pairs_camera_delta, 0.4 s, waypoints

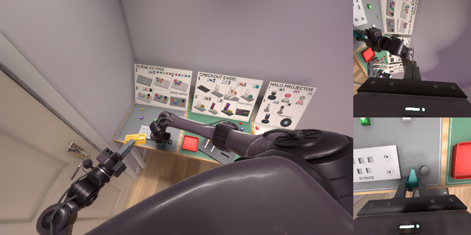R -88 152 871, 3 46 89, 97 18 -13, 29. L -176 101 541, 53 -64 56, -8 -70 -71, 0. Base. Head -28 54. Camera 843, 0 -58 -81

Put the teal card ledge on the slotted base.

R: position x=+1 y=-16 z=-18 rotation rx=-0.2 ry=-0.3 rz=+0.2 grip=-29 | L: position x=+0 y=+0 z=+0 rotation rx=+0.0 ry=+0.1 rz=-0.2 grip=+1 | base forward=+0 left=+0 turn_left=+0.0
